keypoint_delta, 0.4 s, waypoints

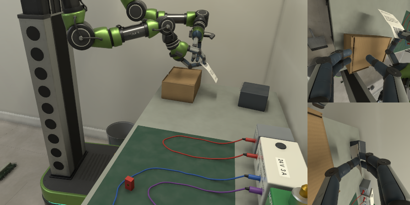R 224 345 1078, 91 42 -8, 40 -90 -16, 0, tips 0 -5 142, 12 6 146, -12 7 145. L 210 361 1210, -12 87 -48, -27 -50 -83, 34, tips 0 26 146, 12 -25 146, -12 -25 146. Base. Camera 504, 1 45 89, 100 -2 0

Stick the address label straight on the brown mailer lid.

R385515538517461509511458512t500514493i500482490m500484491 L500500500500498496502503504t500500500i500500500m500500500
